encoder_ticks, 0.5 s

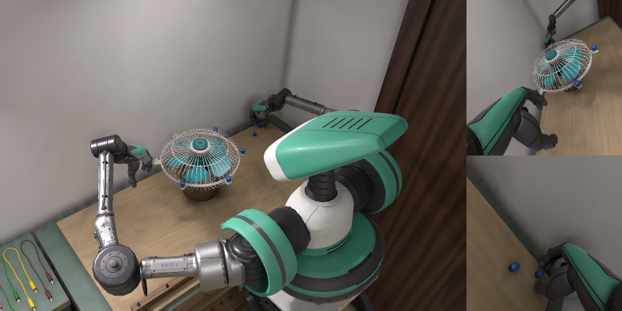R joints 81 50 -82 57 73 -43 -1, 682 -422 37, 4 -19 -98, 99 17 1, 28, tips 15 25 124, 24 68 125, 6 68 125, -10 40 66, -22 39 60. L joints 90 63 -66 95 105 -74 -28, 528 235 235, 0 0 -100, -51 86 0, 60, tips 15 -9 125, 24 -84 126, 7 -84 125, -10 -40 66, -21 -40 59. Torso joints 244. Base. Camera -349 637 1159, 56 -49 -67, -64 -77 4
2967,2616,1120,2695,2880,1560,2031,28,15,25,124,24,68,125,6,68,125,-10,40,66,-22,39,60,3070,2763,1293,3126,3248,1201,1725,60,15,-9,125,24,-84,126,7,-84,125,-10,-40,66,-21,-40,59,244,0,0,2048

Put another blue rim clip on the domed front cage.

2957,2608,1123,2676,2886,1571,2018,28,15,25,125,24,68,125,6,69,125,-10,40,66,-21,39,60,3070,2761,1292,3124,3247,1200,1726,60,15,-9,125,24,-84,126,7,-84,125,-10,-40,66,-21,-40,60,244,0,0,2048
